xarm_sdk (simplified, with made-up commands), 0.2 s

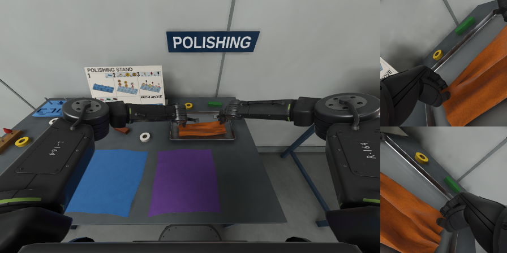R 637 -178 38, 0 0 -100, 100 1 0, 1, tips 14 34 104, 18 47 105, 4 47 105, -11 41 103, -24 42 92. L 619 34 33, 0 0 -100, -100 -1 0, 2, tips 14 -34 103, 17 -49 105, 3 -49 105, -10 -45 103, -24 -46 92. Base. Head 0 48. Camera 134 -1 565, 67 0 -75, 0 -100 0
right.set_servo_cartesian([636.9, -178.5, 37.6, -179.7, -0.2, 90.3])
right.set_gripper_position(8)
right.move_thumb(14.3, 33.7, 103.5)
right.move_index(18.4, 46.9, 105.3)
right.move_middle(3.7, 47.2, 105.4)
right.move_ring(-10.7, 41.5, 102.5)
right.move_little(-23.7, 42.4, 92.0)
left.set_servo_cartesian([619.3, 33.7, 33.2, 179.8, 0.0, -89.7])
left.set_gripper_position(25)
left.move_thumb(14.0, -33.8, 102.6)
left.move_index(17.0, -48.7, 104.7)
left.move_middle(3.5, -48.8, 104.7)
left.move_ring(-10.2, -44.5, 102.6)
left.move_little(-23.7, -45.6, 91.9)
base.move(0.0, 0.0, 0.0)
head.move(-0.1, 48.0)

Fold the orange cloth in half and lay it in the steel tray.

right.set_servo_cartesian([651.5, -178.4, 26.9, -179.9, -0.2, 90.3])
right.set_gripper_position(0)
right.move_thumb(13.7, 43.4, 100.1)
right.move_index(17.5, 39.0, 102.3)
right.move_middle(3.9, 43.6, 103.9)
right.move_ring(-10.8, 41.4, 102.5)
right.move_little(-23.6, 42.3, 92.0)
left.set_servo_cartesian([630.2, 34.2, 25.3, 180.0, 0.0, -89.7])
left.set_gripper_position(0)
left.move_thumb(14.1, -41.4, 99.6)
left.move_index(16.8, -42.7, 102.6)
left.move_middle(3.6, -45.9, 103.6)
left.move_ring(-10.2, -44.1, 102.5)
left.move_little(-23.6, -45.6, 91.9)
base.move(0.0, -0.1, 0.0)
